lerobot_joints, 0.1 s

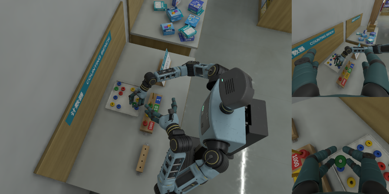R joints 23 38 -34 100 62 -57 64, 536 -118 117, 40 57 -72, 82 -57 0, 12, tips 19 -16 129, 19 13 128, -19 22 131, -19 -22 131. L joints 53 39 -9 144 -96 81 -71, 359 57 529, 47 -82 -33, -88 -48 -7, 112, tips 19 66 131, 19 -66 131, -19 -66 131, -19 66 131. Torso joints 807. Base. Camera 372 475 1399, 6 -46 -89, -98 -19 3
{"right_j1.pos": 23.4, "right_j2.pos": 38.3, "right_j3.pos": -34.5, "right_j4.pos": 99.8, "right_j5.pos": 62.2, "right_j6.pos": -56.8, "right_j7.pos": 63.7, "right_grip.pos": 11, "right_thumb_x.pos": 18.6, "right_thumb_y.pos": -15.7, "right_thumb_z.pos": 128.9, "right_index_x.pos": 18.6, "right_index_y.pos": 12.6, "right_index_z.pos": 127.7, "right_middle_x.pos": -18.6, "right_middle_y.pos": 21.9, "right_middle_z.pos": 130.8, "right_ring_x.pos": -18.6, "right_ring_y.pos": -21.6, "right_ring_z.pos": 131.0, "left_j1.pos": 53.0, "left_j2.pos": 39.0, "left_j3.pos": -8.5, "left_j4.pos": 144.0, "left_j5.pos": -95.5, "left_j6.pos": 81.2, "left_j7.pos": -71.4, "left_grip.pos": 100, "left_thumb_x.pos": 18.6, "left_thumb_y.pos": 66.1, "left_thumb_z.pos": 131.0, "left_index_x.pos": 18.6, "left_index_y.pos": -66.1, "left_index_z.pos": 131.0, "left_middle_x.pos": -18.6, "left_middle_y.pos": -66.1, "left_middle_z.pos": 131.0, "left_ring_x.pos": -18.6, "left_ring_y.pos": 66.1, "left_ring_z.pos": 131.0, "t1.pos": 806.8, "forward.pos": 0.0, "left.pos": 0.0, "turn_left.pos": 0.0}

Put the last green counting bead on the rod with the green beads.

{"right_j1.pos": 14.6, "right_j2.pos": 43.2, "right_j3.pos": -30.6, "right_j4.pos": 114.7, "right_j5.pos": 49.4, "right_j6.pos": -56.6, "right_j7.pos": 84.4, "right_grip.pos": 10, "right_thumb_x.pos": 18.6, "right_thumb_y.pos": -15.5, "right_thumb_z.pos": 128.9, "right_index_x.pos": 18.6, "right_index_y.pos": 12.2, "right_index_z.pos": 127.6, "right_middle_x.pos": -18.6, "right_middle_y.pos": 12.2, "right_middle_z.pos": 127.7, "right_ring_x.pos": -18.6, "right_ring_y.pos": -11.6, "right_ring_z.pos": 127.9, "left_j1.pos": 53.0, "left_j2.pos": 39.0, "left_j3.pos": -8.6, "left_j4.pos": 144.0, "left_j5.pos": -95.6, "left_j6.pos": 81.2, "left_j7.pos": -71.3, "left_grip.pos": 100, "left_thumb_x.pos": 18.6, "left_thumb_y.pos": 66.1, "left_thumb_z.pos": 131.0, "left_index_x.pos": 18.6, "left_index_y.pos": -66.2, "left_index_z.pos": 131.0, "left_middle_x.pos": -18.6, "left_middle_y.pos": -66.2, "left_middle_z.pos": 131.0, "left_ring_x.pos": -18.6, "left_ring_y.pos": 66.2, "left_ring_z.pos": 131.0, "t1.pos": 806.8, "forward.pos": 0.0, "left.pos": 0.0, "turn_left.pos": 0.0}
